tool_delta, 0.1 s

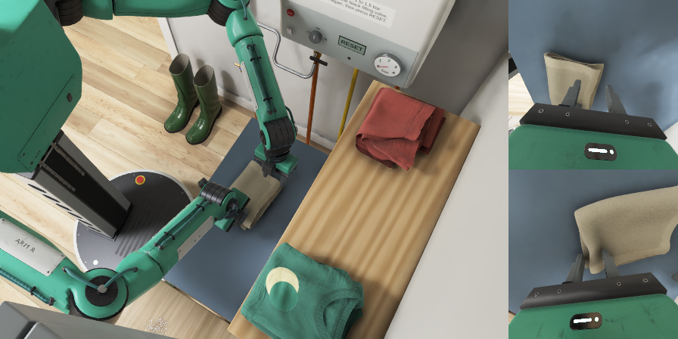R -114 1214 385, 19 98 7, 57 -17 80, 35. L -12 1163 487, -6 99 -16, 82 -4 -57, 48. Base. Camera 2142, -6 91 40, 100 6 0

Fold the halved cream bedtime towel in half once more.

R499497500500500500509 L500500500 B500500500
